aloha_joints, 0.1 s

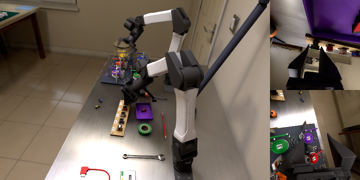R joints -31 -7 116 53 47 66, 370 -318 995, 55 46 -70, 82 -14 55, 75. L joints 63 17 112 22 125 51, 309 -36 853, 69 -9 -71, 8 100 -5, 36. Camera 261 778 1511, 1 -81 -58, -100 -5 6
[1.103, 0.295, 1.953, 0.392, 2.190, 0.884, 0.48, -0.544, -0.124, 2.027, 0.920, 0.825, 1.144, 1.00]

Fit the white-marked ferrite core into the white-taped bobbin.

[1.103, 0.295, 1.953, 0.392, 2.190, 0.884, 0.52, -0.544, -0.124, 2.027, 0.920, 0.825, 1.144, 1.00]
